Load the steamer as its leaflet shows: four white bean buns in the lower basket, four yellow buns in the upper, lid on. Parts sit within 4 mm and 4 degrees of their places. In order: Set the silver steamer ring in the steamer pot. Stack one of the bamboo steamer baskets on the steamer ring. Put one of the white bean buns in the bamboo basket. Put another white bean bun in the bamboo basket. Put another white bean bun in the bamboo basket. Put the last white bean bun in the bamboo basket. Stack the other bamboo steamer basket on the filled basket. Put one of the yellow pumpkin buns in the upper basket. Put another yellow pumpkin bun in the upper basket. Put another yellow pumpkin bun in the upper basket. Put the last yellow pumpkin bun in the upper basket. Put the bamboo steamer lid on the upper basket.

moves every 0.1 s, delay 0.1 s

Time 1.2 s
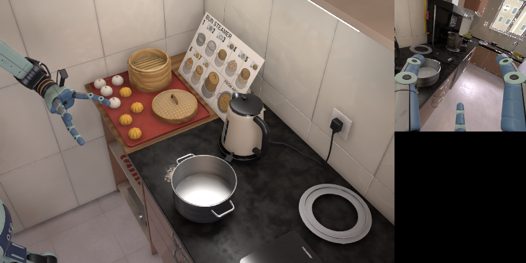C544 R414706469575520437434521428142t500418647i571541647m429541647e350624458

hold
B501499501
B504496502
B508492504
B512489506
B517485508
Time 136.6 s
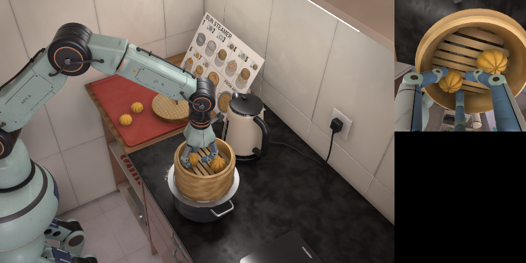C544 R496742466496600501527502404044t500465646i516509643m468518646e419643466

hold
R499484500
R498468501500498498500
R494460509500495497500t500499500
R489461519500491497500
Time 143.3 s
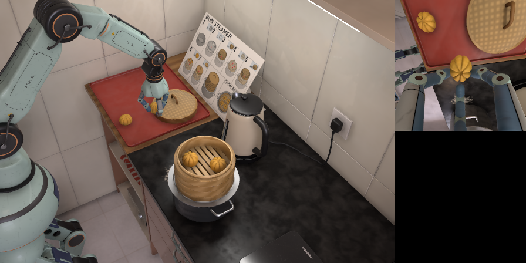C544 R459756537498600504598503483034t500472646i524515646m484509643e404639496

R527478460499512500500
R528477460499512500500
R528478459499511500500
R527478460499511500500
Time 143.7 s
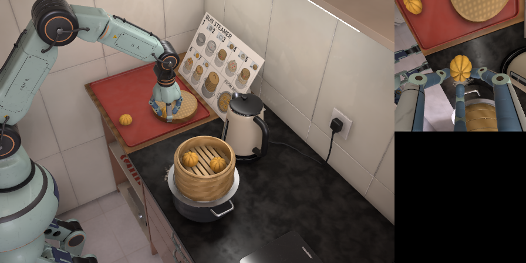C544 R471746519498600504594503466034t500472646i524515646m484509643e405635486

R527478461499511500500
R526478461500511500500
R527478460500511500500
R528478459500510500500
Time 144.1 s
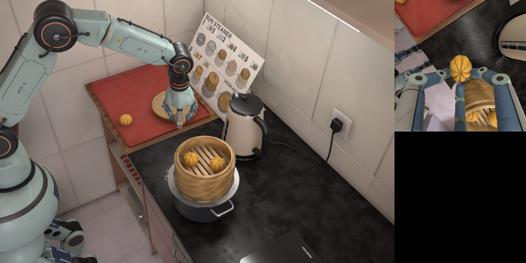C544 R483736501498600505587504450034t500472646i524515646m484509643e407635479

R527479460499510499500
R527480460499510499500
R526485461500509498500
R524492463500508498500
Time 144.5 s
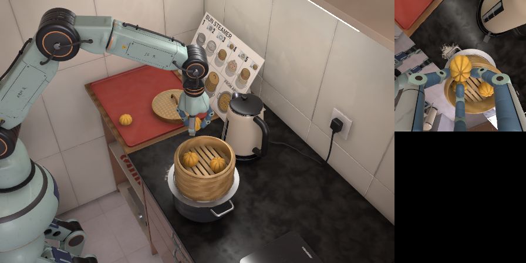C544 R495726483500600505578503438034t500472646i524515646m484509643e412637472

R518505473499506499500
R511515484499504500500
R506513493
hold
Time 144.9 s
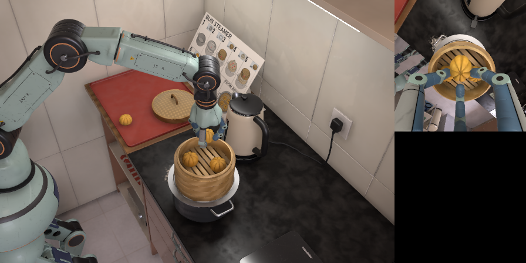C544 R503728471501600505572502430034t500472646i524515646m484509643e417642467

hold
hold
hold
R499511501500500501500
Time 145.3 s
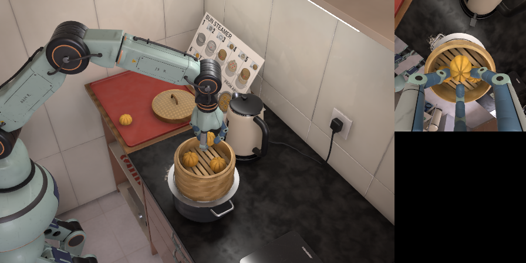C544 R503729470501600504572502430034t500472646i524515646m484509643e418642467

R498522501
R499526501
R499523500
R500518500
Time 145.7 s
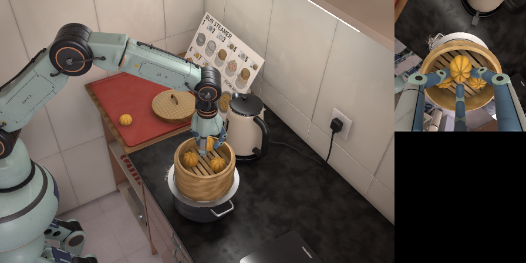C544 R503736470500600504571503430034t500472646i524515646m484509643e420644467

R500513500
R499508500
R500503500
hold
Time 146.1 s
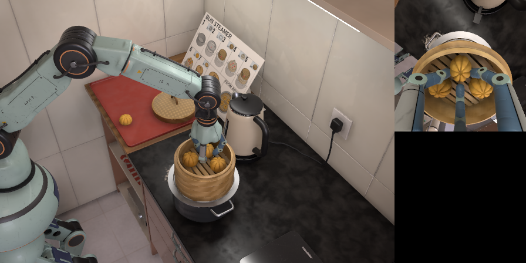C544 R502743470500600504572503430034t500472646i524515646m484509643e421646467

Ri494490497
R500499500
hold
Rt500494500i503502500
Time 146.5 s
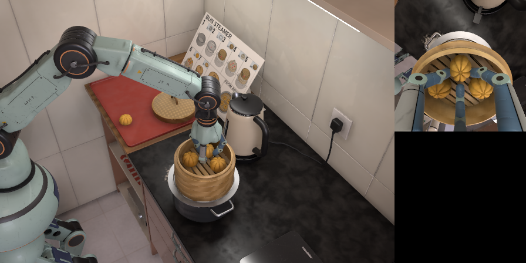C544 R502743470501600504572503430034t500472646i525514646m484509643e422646467

hold
Ri502502499
Rt500495500i503503500
Ri504503500
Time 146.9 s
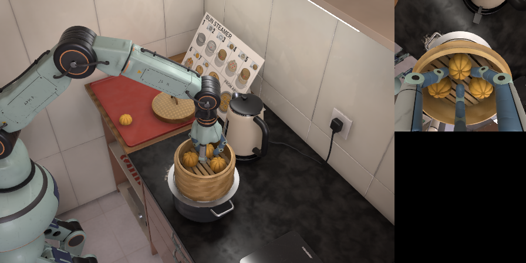C544 R502742470501600504572503430040t500467646i527515646m484509643e421646467

Ri504503501
Ri503502501
Rt500500501
Rt500500501i501500500
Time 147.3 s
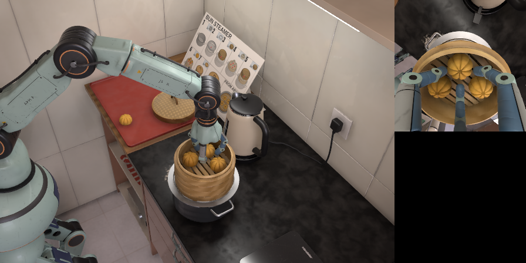C544 R502742470501600504572503430046t500463647i532519647m484509643e421646467

Ri501500500
Rt500499500
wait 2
R500484500500500499500
R498468502500499498500
R492460508499496497500
R485461517499493498500
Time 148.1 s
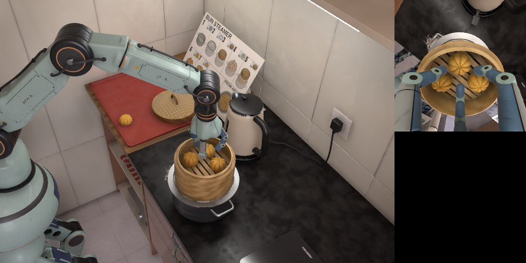C544 R502736471502600504572501431047t500462647i532519647m484509643e419643467

R477477528499491501500
R469496537499488504500
R467510539499487504500
R466517539499487504500
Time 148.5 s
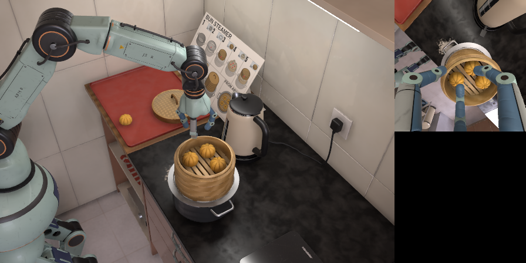C544 R493725482502600503581500441047t500462647i532519647m484509643e409635472

R467520539499487503500
R468521539499487502500
R468521539499486502500
R467521539499486501500
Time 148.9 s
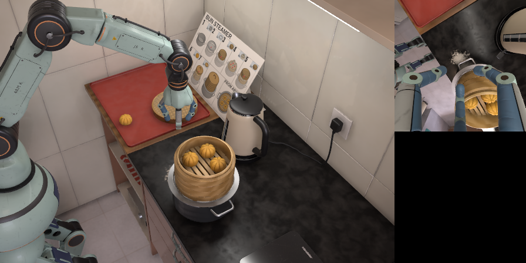C544 R478734500497600501591503458047t500462647i532519647m484509643e404633479

R467521539500486501500
R467520538500486501500
R468520538500486501500
R467521538500486500500
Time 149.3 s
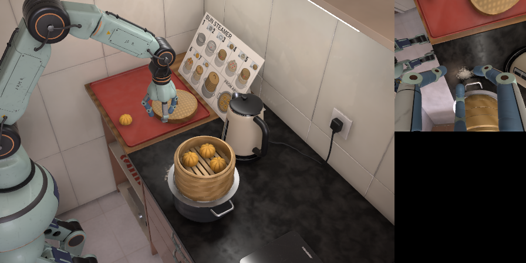C544 R464743517496600498598503479047t500462647i532519647m484509643e400632486

R467521538500486500500
R468520538500486500500
R468520539500486500500
R468520538500487500500
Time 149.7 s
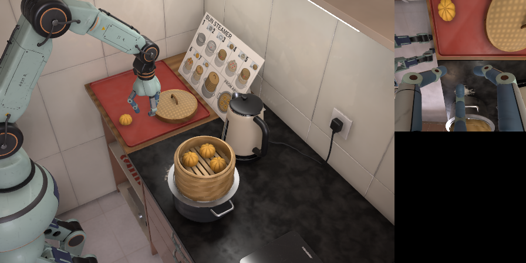C544 R449752534497600496600503501047t500462647i532519647m484509643e398634495

R466521539500487500500
R467521538501488500500
R470521536501489500500
R472522533501491500500
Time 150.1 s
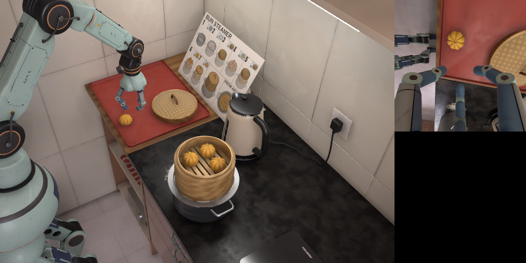C544 R435761551498600495598503520047t500462647i532519647m484509643e395638505

R477523527501493500500
R484522519501495500500
R492514510
hold
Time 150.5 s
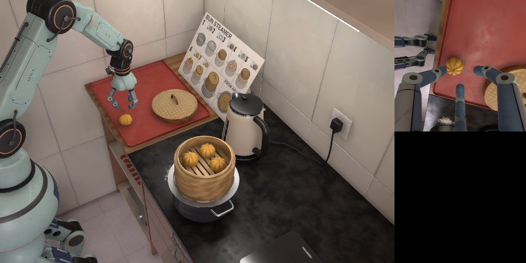C544 R425771563499600495595502531047t500462647i532519647m484509643e394645515

R499500500
hold
hold
hold
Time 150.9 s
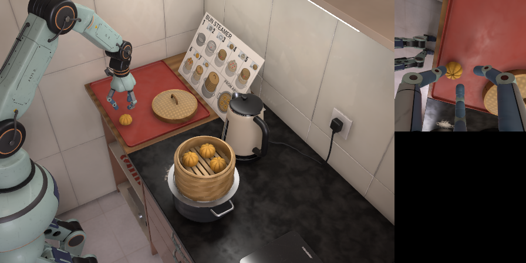C544 R424772564499600496595502531047t500462647i532519647m484509643e394645516

R500509500t500497500i503502500m481511504
R500519500
R500522500t500498500
R500520500m493504500
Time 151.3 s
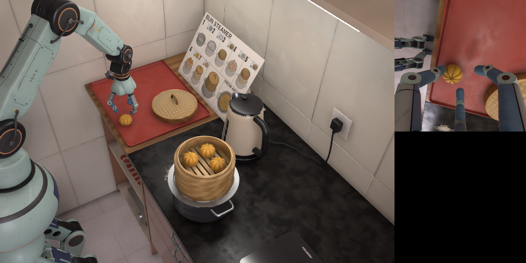C544 R424778564499600496595502531061t500460647i535520647m469518647e395648518

R500517500
R499513500
R500507500
hold
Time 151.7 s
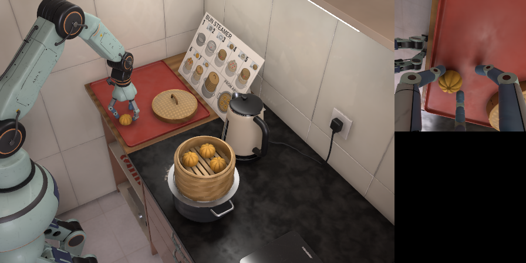C544 R424784564499600496595502531065t500460647i535520647m465520647e397652521

R500500500500499500500
hold
hold
Rt500506500i495497500m505497500
Rt500512500i490494500m510494500
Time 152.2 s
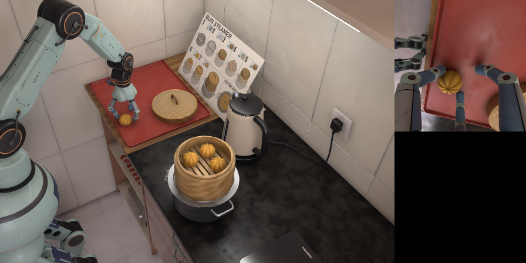C544 R424785564499600496595502532065t500460647i535520647m465520646e397652521

Rt500512500i489494500m510494500
Rt500509500i489494500
Rt500502499i499499499m503497499
Rt500505498i497498498m507494497
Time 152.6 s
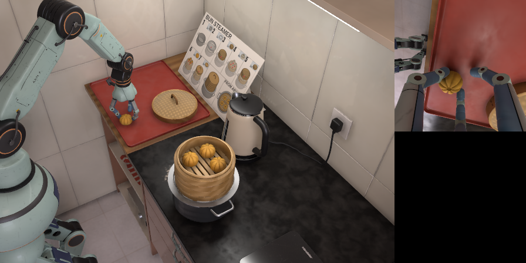C544 R424784564499600496595502532047t500468648i525514647m471518647e397652521

Rt500508496i495497496m512491495
Ri494496497
Rt500511497i493496498m511490496
Ri496498499
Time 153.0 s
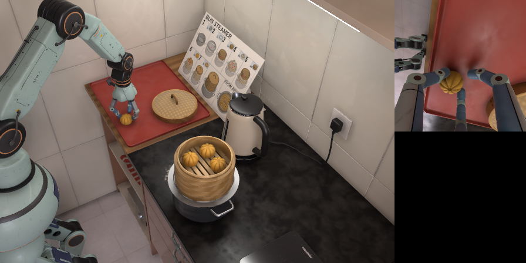C544 R424785564499600496595502532041t500469646i520511644m474518646e397653521

Rm509489497
hold
hold
R502486495m508488496
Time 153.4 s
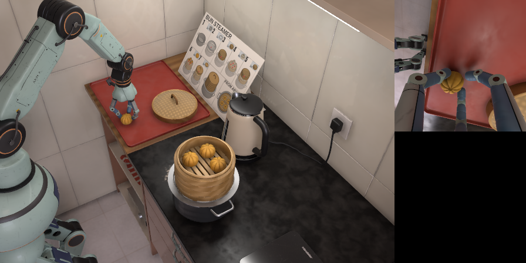C544 R424785564499600496595502532036t500471646i516509643m475518646e397652521

R504472489501500500500
R509466478
R514467467499501501500
R517469460
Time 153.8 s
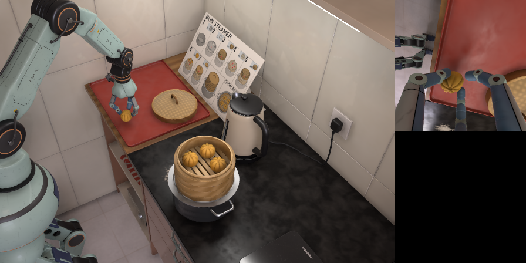C544 R426775559499600497595502532036t500472646i516509643m475516646e396645514

R518472458
R518475457
R519475455498501501500
R520476456
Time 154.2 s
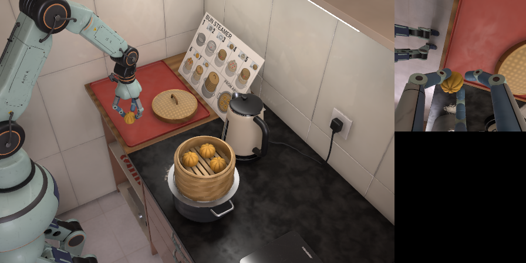C544 R434762541498600497595503531035t500472646i516509643m475516646e395635500

R521476456
R522476457499501500500
R524476458
R526477459
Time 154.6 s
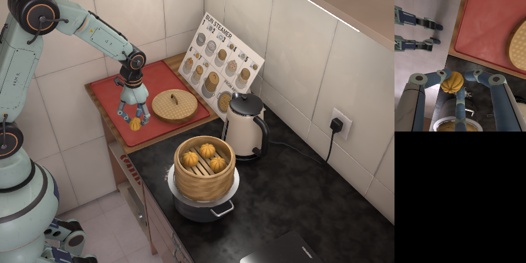C544 R442752521498600496595504530035t500472646i516509643m475516646e392628488

R528477461499501500500
R530476461
R530477462
R532477463499501500500
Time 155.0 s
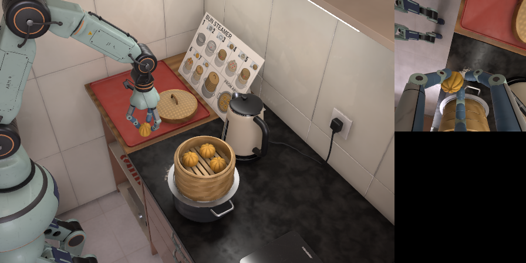C544 R454741504497600496596504529035t500472646i516509643m475516646e392626480

R533477464
R534478466
R535479467
R537479467500501499500
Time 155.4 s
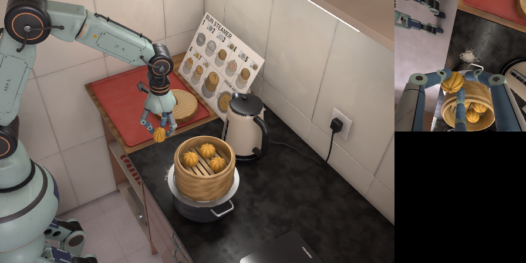C544 R469731487497600496596504528035t500472646i516509643m475515646e395626474

R538479466500501498500
R538482466
R538486466499501497500
R536496469499501497500
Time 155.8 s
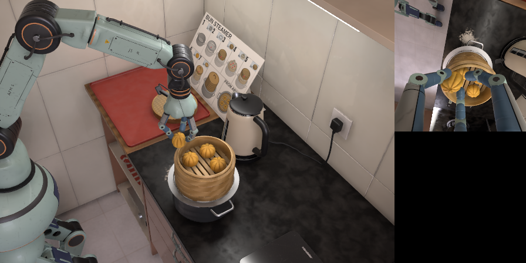C544 R485722472498600496596503527035t500472646i516509643m475515646e404631470

R532506472499501497500
R522518481500500500500
R511524491500500502500
R504517497500500501500
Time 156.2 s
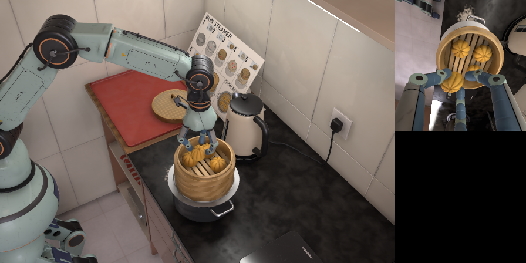C544 R498724460500600496596501526035t500472646i516509643m475515646e414638465

hold
hold
hold
hold
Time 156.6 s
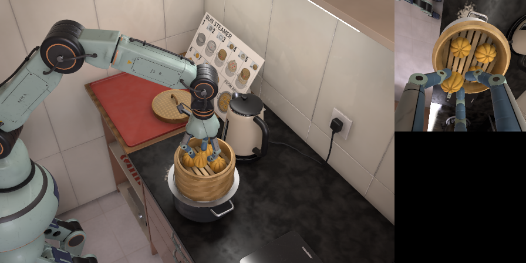C544 R499728459499600496596502526035t500472646i516509643m475515646e416640465

R501512501
R502523501
R502526501500499501500
R501524501
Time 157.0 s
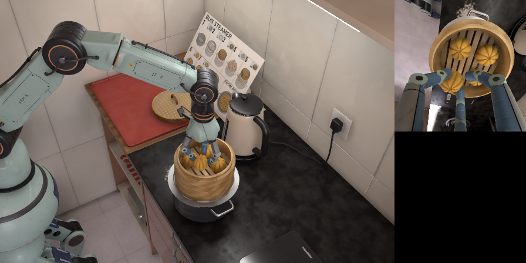C544 R499733459499600496596502526035t500472646i516509643m475515646e418642465

R500520501
R500515500
R500508500
hold
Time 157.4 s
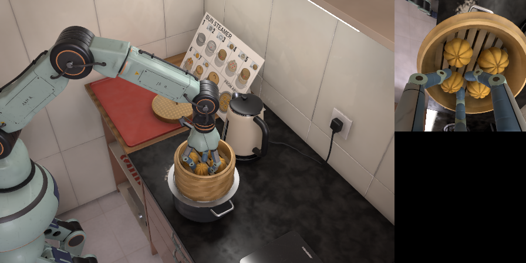C544 R500742460498600496596503527035t500472646i516509643m475515646e421645465

hold
Rt500495500m497502500
Rt500496499
Rm497501499
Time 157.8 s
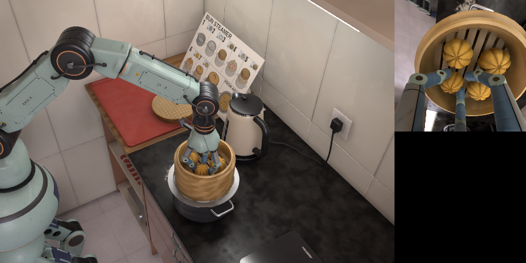C544 R500743460499600496596502527035t500471646i516509643m474516646e421645465

Rt500496499m497501499
Rt500494500m496502500
Rt500495501
hold
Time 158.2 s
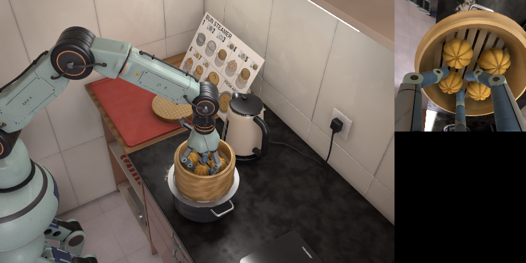C544 R500743460499600496596502527042t500465645i516509643m471518645e421645465

hold
hold
R499485501500500498500
R498470504501500496500
R493466515502499495500
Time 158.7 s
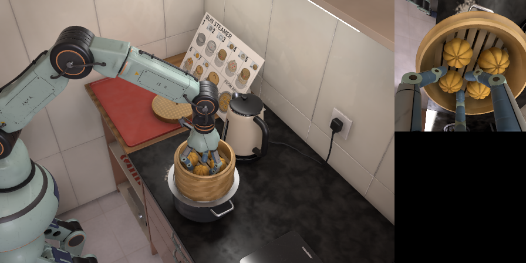C544 R500741460500600496596501527046t500463646i516509643m468519646e419643465

R489470528504497495500
R486482540506496495500
R483495546508496495500
R482503549509495494500m499500500
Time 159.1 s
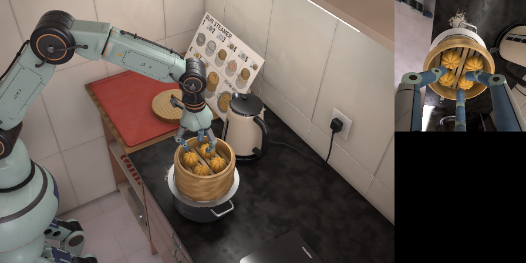C544 R496728471508600502595492530046t500463646i516509643m468519646e409635468

R481507549509495492500
R481509549510496491500
R482509549510497491500
R482510549510498491500
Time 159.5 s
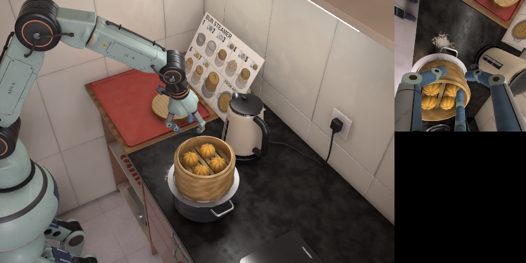C544 R488731493519597515591477534046t500463646i516509643m468519646e400629473

R482510549510499491500
R482509549508499491500
R481509550507499490500
R482509550505498489500
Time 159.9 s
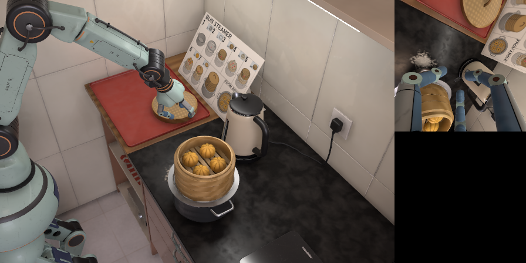C544 R481735516532591527586460532046t500463646i516509643m468519646e394626477

R482510551504496489500
R482509550503496489500
R482509550502496489500
R482509552503495489500
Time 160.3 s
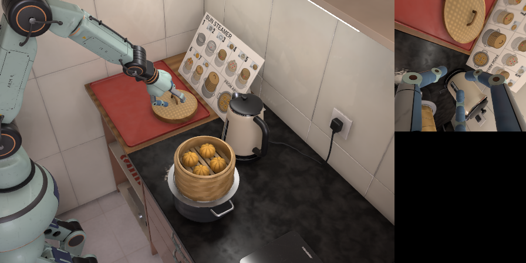C544 R474739537545583534577445533046t500463646i516509643m468519646e391626484

R482510552503495490500
R483513552503496490500
R486518549503498491500
R490526541502499492500
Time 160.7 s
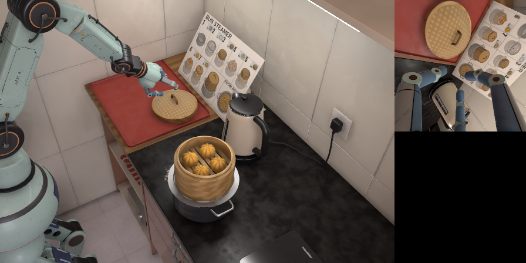C544 R466744559555574539565433536046t500463646i516509643m468519646e392631495

R493532533501501494500
R498533522500502495500
R501531511499503496500
R502519504
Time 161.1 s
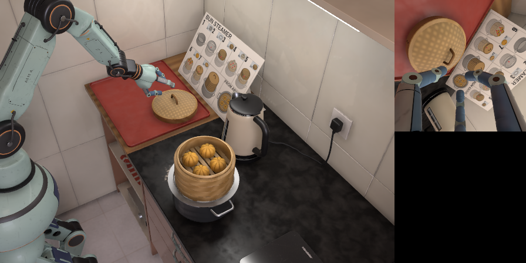C544 R464756573562568539559427535046t500463646i516509643m468519646e396641509

hold
hold
hold
hold
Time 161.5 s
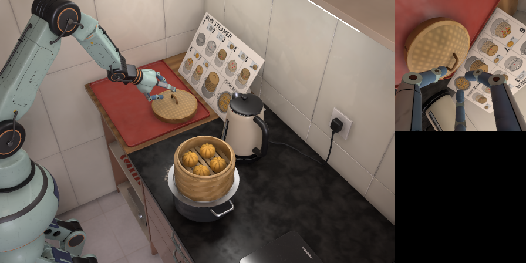C544 R464761574564567538558426534046t500463646i516509643m468519646e398645513

R507508503500501500500t500505501i504502504m504498501
R513516505t500511501m509495501
R514520506499501500500t500512500m509494500
R513518507t500505500m507496500
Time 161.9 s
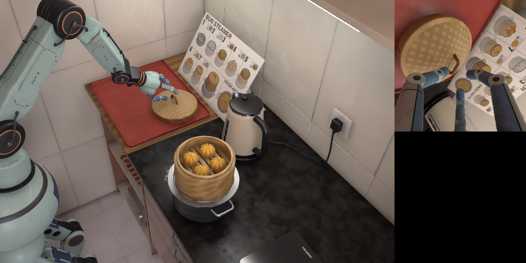C544 R468766576564567537558426533041t500470647i520511646m472516647e400648515

R511515506t500504498i495497498m505497498
R508512505t500504500i499500500m504498500
R505507502t500505499i496497499m504498499
Rt500508497i491495496m509495496
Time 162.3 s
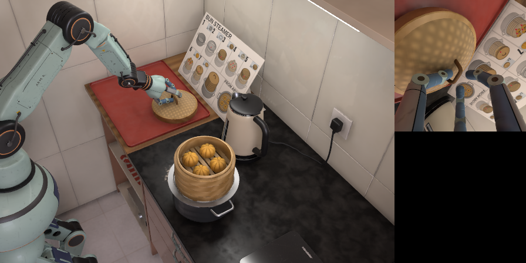C544 R472772578565567536558426533030t500476646i518510646m479512646e404655518

R500500500t500501500i499500500m501499500
Rt500498501i504503501
Rt500500502i501500503m499500503
Rt500503501m502499502
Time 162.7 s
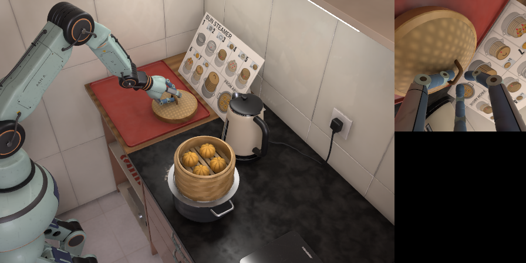C544 R472772578565567536558426533025t500478646i516510646m481510646e404656518

Ri497498501
Rt500505500i495497500m505498500
Rt500505500i495497500m505497500
Rt500501500i495497500m505497500
